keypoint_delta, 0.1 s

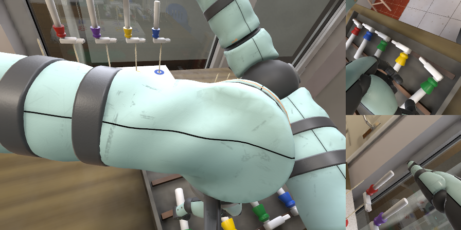R -139 85 436, -33 92 22, -84 -39 37, 25, tips 46 87 63, 22 121 81, 3 129 86. L 77 288 76, -39 92 -3, -91 -39 -15, 19, tips 14 -18 90, 14 -61 92, 5 -36 62. Base. Head -23 23. Camera 377, 10 69 72, 99 -15 0

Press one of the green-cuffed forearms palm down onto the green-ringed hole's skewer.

R500500500496499502504502499t501500500i500500501m500500501 L501518489499499494499500493t500500500i500499500m500500500 B500500500 E499500
